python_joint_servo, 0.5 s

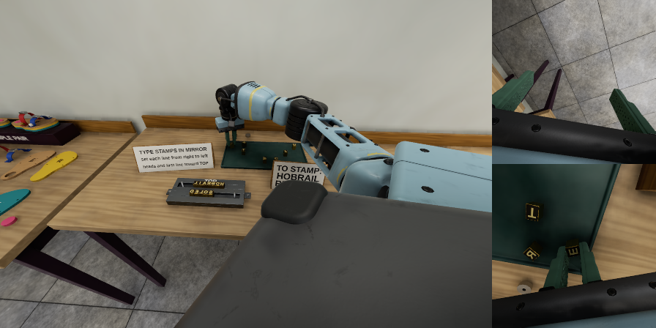R joints 109 52 -81 53 -96 89 -150, 601 -521 38, 1 0 -100, 49 87 0, 17. L joints 149 55 -87 106 -62 112 -122, 419 285 313, 0 0 -100, 0 100 0, 110. Torso joints 405. Base. Head -52 41. Camera 166 -67 458, 46 -59 -66, -79 -61 0
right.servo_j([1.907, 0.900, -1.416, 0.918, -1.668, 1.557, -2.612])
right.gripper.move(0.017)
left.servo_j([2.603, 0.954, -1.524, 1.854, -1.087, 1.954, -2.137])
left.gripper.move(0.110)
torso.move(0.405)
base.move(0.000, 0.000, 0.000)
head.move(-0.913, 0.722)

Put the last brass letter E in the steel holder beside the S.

right.servo_j([1.932, 1.007, -1.386, 1.252, -1.659, 1.640, -2.002])
right.gripper.move(0.000)
head.move(-0.911, 0.721)
